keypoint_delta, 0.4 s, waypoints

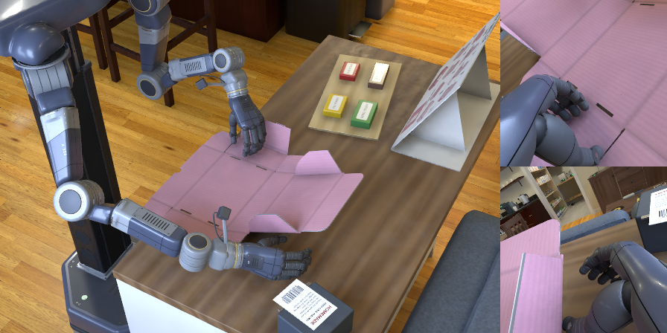R 51 1278 1108, 66 41 63, 72 -11 -68, 60, tips 15 10 125, 21 84 125, 4 84 125, -12 85 122, -28 87 109. L -80 1301 1499, -14 98 -12, -56 3 83, 49, tips 15 -15 125, 21 -79 125, 4 -79 125, -12 -80 122, -28 -82 109. Base. Camera 1320, -3 68 74, 100 4 0

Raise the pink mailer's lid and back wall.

R489452520486505506497507504t500500500i500500500m500500500r500500500l500500499 L502517500489498511501502495t503502501i500500500m497485503r500500500l500500500 B500500500
